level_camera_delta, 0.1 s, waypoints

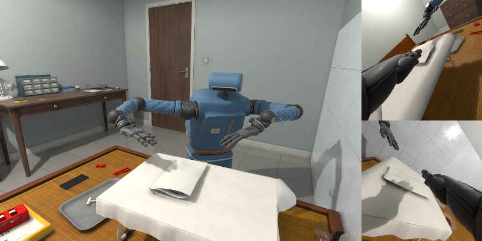R -174 394 845, 32 90 -29, 68 -43 -59, 26, tips 58 103 74, 33 139 101, 6 153 101, -22 144 97. L 282 410 897, -26 96 -11, 88 28 39, 28, tips 58 -103 74, 33 -143 97, 6 -153 102, -22 -144 97. Camera 732, 0 28 96, 100 -1 0

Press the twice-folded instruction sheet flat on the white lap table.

R536553467511481515501i500502497m500500501r500500500 L500500499500500500499t500500500i500500500m500501501r500500500
